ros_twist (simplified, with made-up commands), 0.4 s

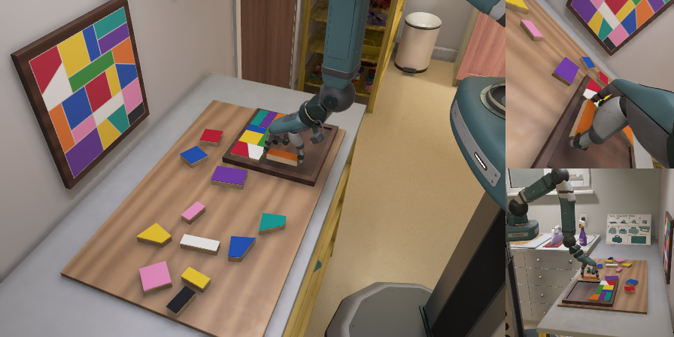R 452 -203 67, -2 -5 -100, 91 -42 0, 55, tips 15 1 125, 15 97 126, 7 44 65. Base. Camera 492 621 746, 3 -75 -66, -100 -5 0

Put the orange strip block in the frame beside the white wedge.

twist: {linear: {x: -0.001, y: 0.002, z: -0.007}, angular: {x: 0.00, y: 0.00, z: 0.01}}
gripper: {position: 0.039}
thumb: {thumb_x: 0.000, thumb_y: 0.000, thumb_z: 0.000}
index: {index_x: 0.000, index_y: 0.000, index_z: 0.000}
middle: {middle_x: 0.000, middle_y: 0.000, middle_z: 0.000}
cmd_vel: {linear: {x: 0.000, y: 0.000}, angular: {z: 0.000}}
